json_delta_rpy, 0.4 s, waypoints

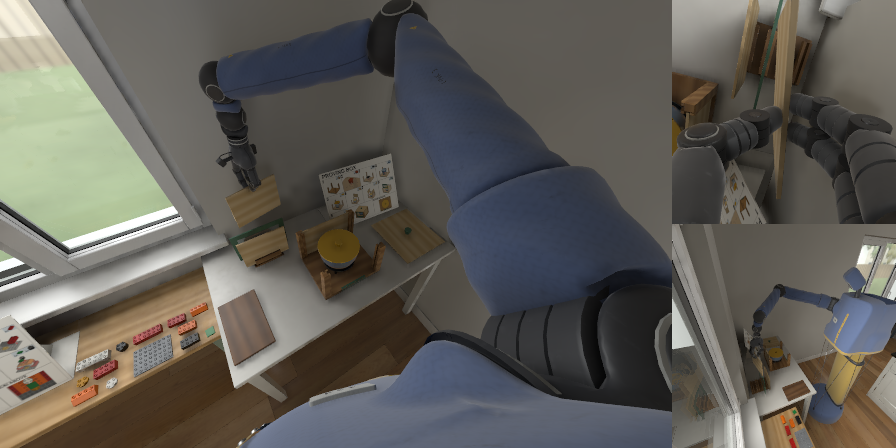R 893 -14 376, 11 4 -99, 92 36 12, 1, tips 0 -11 177, 15 12 178, -15 11 178. Base. Head -23 47. Camera 133 -34 913, 62 -27 -74, -40 -92 0

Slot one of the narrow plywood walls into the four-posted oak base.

{"arm": {"position": {"x": -56.3, "y": -102.8, "z": 16.3}, "rotation": {"roll": -0.2, "pitch": 0.6, "yaw": 26.1}, "thumb": {"thumb_x": 0.0, "thumb_y": 13.1, "thumb_z": -5.8}, "index": {"index_x": 0.0, "index_y": -10.0, "index_z": -3.9}, "middle": {"middle_x": 0.0, "middle_y": -11.3, "middle_z": -4.4}}, "head": {"pan": 0.2, "tilt": -0.1}}
